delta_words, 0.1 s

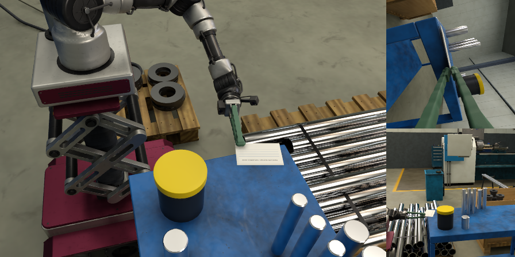R 137 724 617, 7 0 -100, 0 -100 0, 1. Camera 727, 0 73 68, 100 0 0

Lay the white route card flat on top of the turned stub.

R left 1 up 11 near 1 close 1
